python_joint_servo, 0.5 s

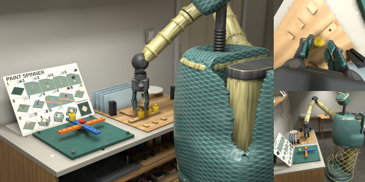R joints 133 22 39 120 118 48 120, 609 -64 79, -1 0 -100, 79 62 0, 46. Torso joints 613. Base. Camera -879 1062 731, 77 -57 -29, -60 -80 -1
arm.servo_j([2.328, 0.390, 0.683, 2.099, 2.066, 0.843, 2.099])
arm.gripper.move(0.046)
torso.move(0.613)
base.move(0.000, 0.000, 0.000)

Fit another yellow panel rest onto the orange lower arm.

arm.servo_j([2.293, 0.368, 0.656, 2.101, 2.024, 0.796, 2.128])
